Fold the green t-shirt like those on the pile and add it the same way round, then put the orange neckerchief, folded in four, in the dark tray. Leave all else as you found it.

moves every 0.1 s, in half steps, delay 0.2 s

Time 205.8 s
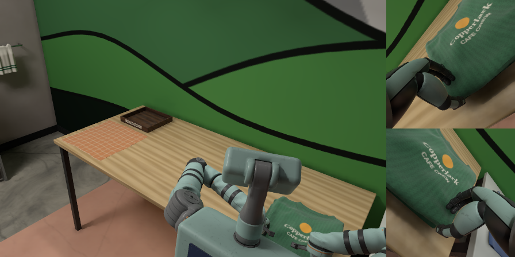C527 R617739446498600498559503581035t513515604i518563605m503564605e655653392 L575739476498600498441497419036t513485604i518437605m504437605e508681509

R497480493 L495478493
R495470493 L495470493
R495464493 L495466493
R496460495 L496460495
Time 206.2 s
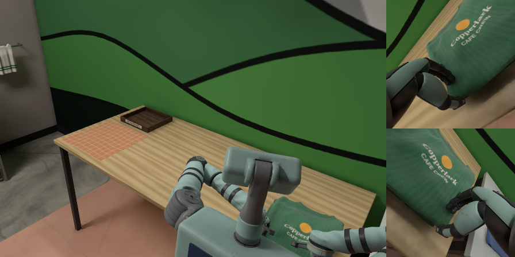C527 R616735445498600497559504581035t513515604i518563605m503564605e655650390 L574735475498600497441496419036t513485604i518437605m504437605e508678509

R497458499 L499458498
R500456500 L500456500
R501454502 L500452500
R501454504 L503452503
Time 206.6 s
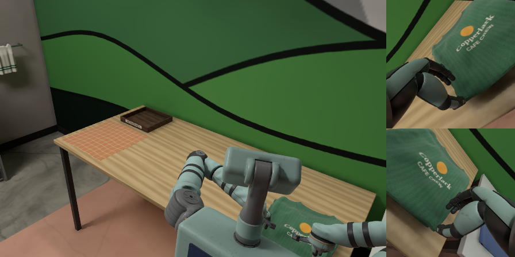C527 R616726444498600497559504581035t513515604i518563605m503564605e654644387 L574726475498600497441496419036t513485604i518437605m504437605e508671510

R504452505 L505452507
R507454508 L505456507
R508458510 L507458508
R506462510 L508460510
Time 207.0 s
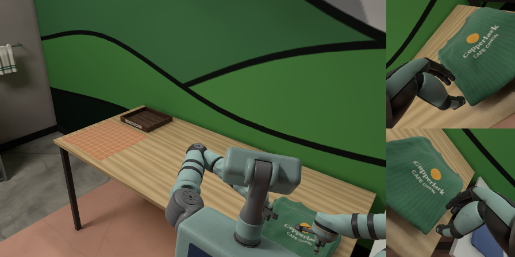C527 R617717445498600497559504581035t513515604i518563605m503564605e653639384 L575717476498600497441496419036t513485604i518437605m504437605e508665510

R506464510 L509464512
R508468510 L506470510
R505476507 L505476507
R501486504 L503484503
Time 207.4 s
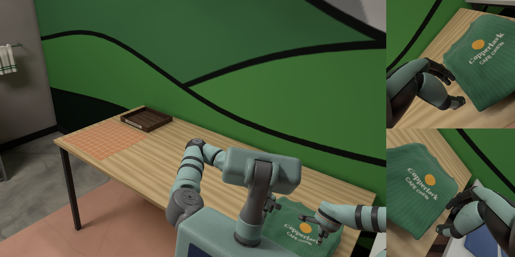C527 R619709448498600497559504581035t513515604i518563605m503564605e652634380 L577709479498600497441496420036t513485604i518437605m504437605e507659510

hold
hold
R499498498
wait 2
R499498498
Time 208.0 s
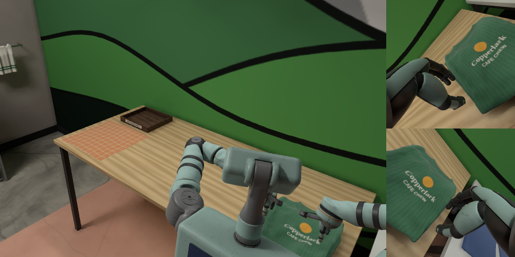C527 R620708449498600497559504581035t513515604i518563605m503564605e652634379 L578707480498600497441496419036t513485604i518437605m504437605e507658509

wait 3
B500502500
B500505500
B500509500
R496498501 B500513500
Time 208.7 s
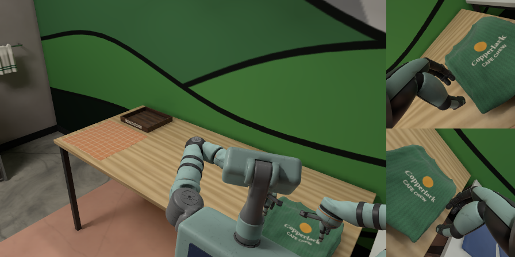C527 R620708449498600497559504581035t513515604i518563605m503564605e652634380 L578707480498600497441496419036t513485604i518437605m504437605e506658510

L494498502 B500516500
B500519500
B500523500
B500527500
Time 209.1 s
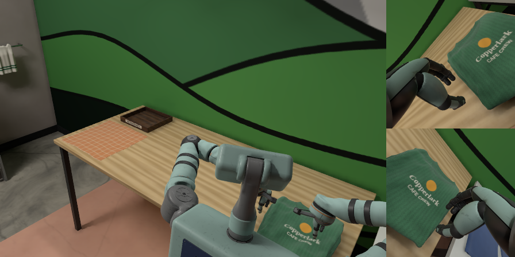C527 R614708454498600497559504581035t513515604i518563605m503564605e646634384 L572708485498600497441496419036t513485604i518437605m504437605e500658515

B500531500
B500534500
B500537500
B500539500
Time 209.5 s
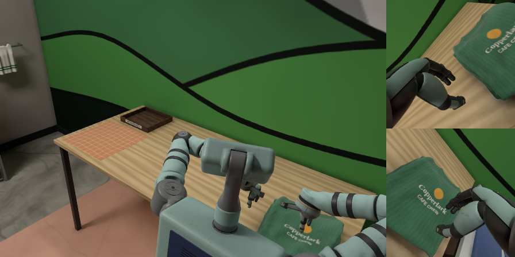C527 R605708461498600497559504581035t513515604i518563605m503564605e639634390 L563707492498600497441496419036t513485604i518437605m504437605e493658521

B500543500
B500546500
B500549500
B500552500
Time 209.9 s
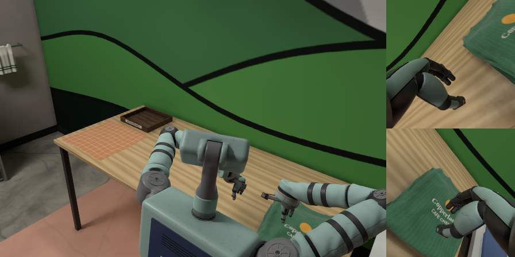C527 R589708475498600497559504581035t513515604i518563605m503564605e621634405 L547707505498600497441496419036t513485604i518437605m504437605e475658535

B500554500
B500556500
B500558500
B500561500
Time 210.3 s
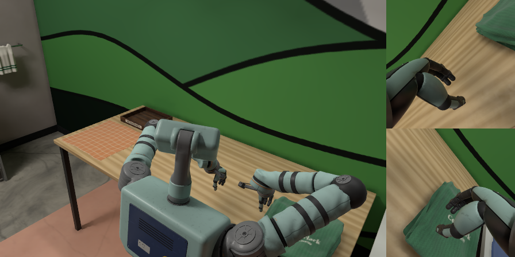C527 R573708488498600497559504581035t513515604i518563605m503564605e607634416 L531708519498600497441496419036t513485604i518437605m504437605e462658546

B500564500
B500565500
B500566500
B500568500
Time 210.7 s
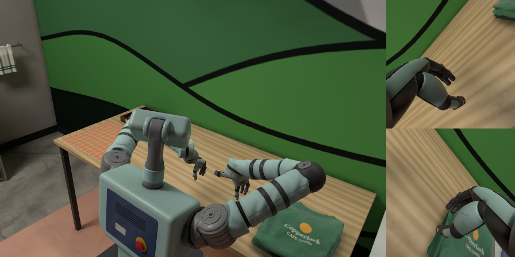C527 R551708506498600497559504581035t513515604i518563605m503564605e586634434 L509707536498600497441496419036t513485604i518437605m504437605e441658564

B500570500
B500571500
B500572500
B500573500
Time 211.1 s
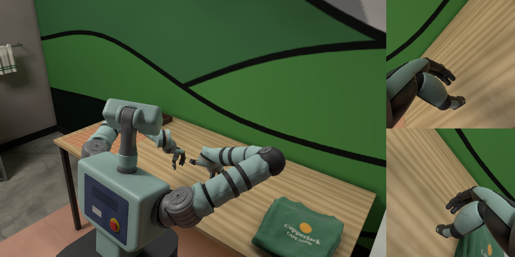C527 R528708525498600497559504581035t513515604i518563605m503564605e563634453 L485707556498600497441496419036t513485604i518437605m504437605e417658583

B500573499
B500574499
B500574500
B500574500
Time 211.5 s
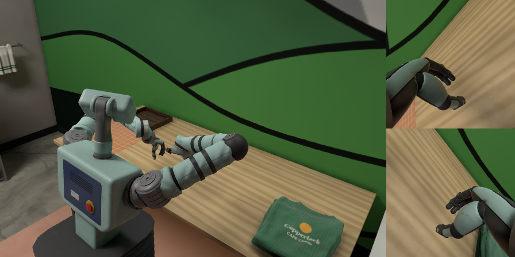C527 R502708546498600497559504580035t513515604i518563605m503564605e538634473 L460708577498600497441496420036t513485604i518437605m504437605e392658604

B500574500
B500574500
B500573500
B500573500
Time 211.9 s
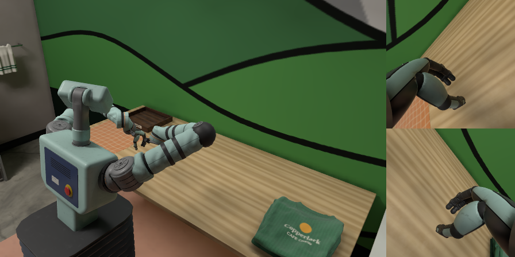C527 R473708570498600497559504580035t513515604i518563605m503564605e505634500 L431708601498600497441496420036t513485604i518437605m504437605e360658630

B500572500
B500571500
B500570500
B500569500
